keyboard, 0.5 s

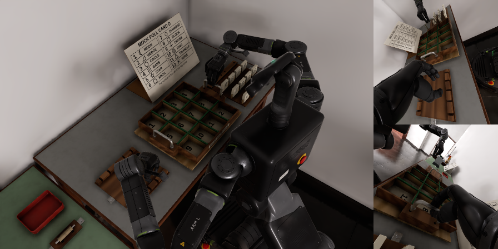R 136 1024 1116, -17 95 -27, -59 -32 -74, 7, tips 15 35 124, 23 57 126, 6 58 125, -10 43 56, -22 42 51. L -125 985 578, 0 100 0, -28 0 -96, 30, tips 15 -25 124, 24 -70 125, 7 -69 125, -10 -41 66, -22 -39 60. Base. Camera 1150, 0 77 64, 100 -1 0

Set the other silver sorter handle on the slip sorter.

R> f7 x7
